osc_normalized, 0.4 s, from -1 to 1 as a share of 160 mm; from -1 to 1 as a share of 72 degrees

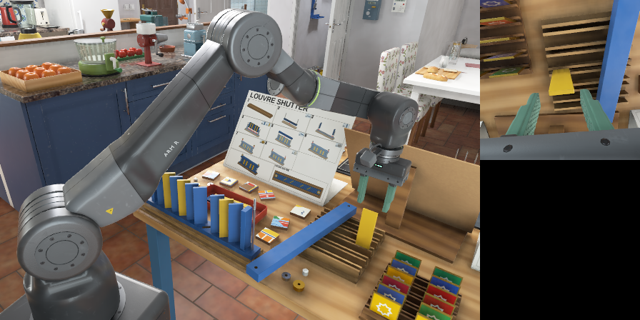R 540 -464 966, 0 0 -100, 26 97 0, 50. Base. Camera -245 -451 1429, 82 35 -45, 41 -91 3

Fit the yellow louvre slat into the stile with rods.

[0.005, 0.002, -0.160, 0.006, -0.004, 0.011, 0.08, 0.000, 0.000, 0.000]
